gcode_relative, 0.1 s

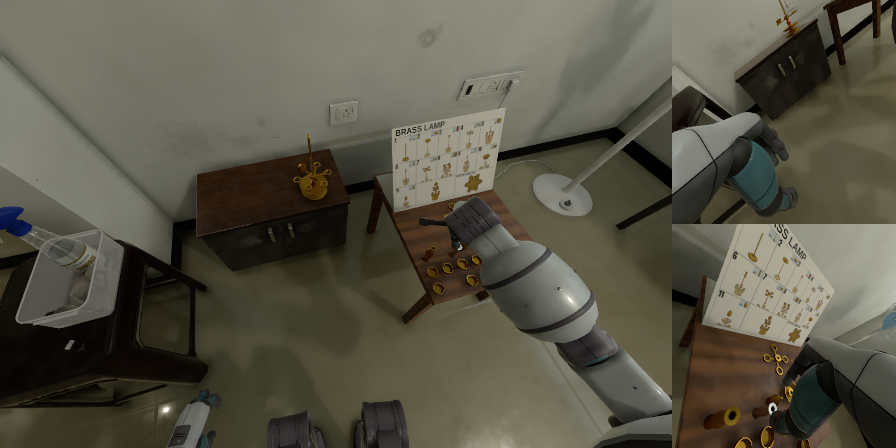R 578 -423 541, -13 -22 -97, 84 -54 1, 28, tips 22 25 153, 22 91 155, 8 55 93. L 200 339 336, -1 0 -100, -100 0 1, 45, tips 21 -25 153, 30 -91 154, 6 -91 154. Base. Head -7 58. Camera 246 -8 1214, 52 -6 -85, -12 -99 0

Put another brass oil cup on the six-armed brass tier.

T1 G91 G1 X-9.9 Y-18.3 Z-8.6 A-0.1 B0.5 C-1.2 S28.0
T2 G91 G1 X0.0 Y0.0 Z0.0 A0.0 B0.0 C0.0 S45.6
